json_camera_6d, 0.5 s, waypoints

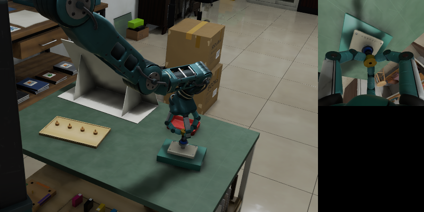R 95 103 1448, 12 92 38, 92 4 -39, 23, tips 0 -22 136, 16 9 135, -17 10 136. Base. Camera 871, 7 -88 -47
{"arm": {"position": [0.095, 0.103, 1.448], "rotation": [0.370, -0.399, 0.839, 0.921, 0.042, -0.386], "gripper": 0.023, "thumb": [0.000, -0.022, 0.136], "index": [0.016, 0.009, 0.135], "middle": [-0.017, 0.010, 0.136]}, "base": [0.000, 0.000, 0.000]}

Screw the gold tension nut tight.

{"arm": {"position": [0.091, 0.104, 1.445], "rotation": [0.997, 0.065, 0.033, 0.014, 0.275, -0.961], "gripper": 0.009, "thumb": [0.000, -0.015, 0.132], "index": [0.009, 0.005, 0.130], "middle": [-0.008, 0.005, 0.130]}, "base": [0.000, 0.000, 0.000]}
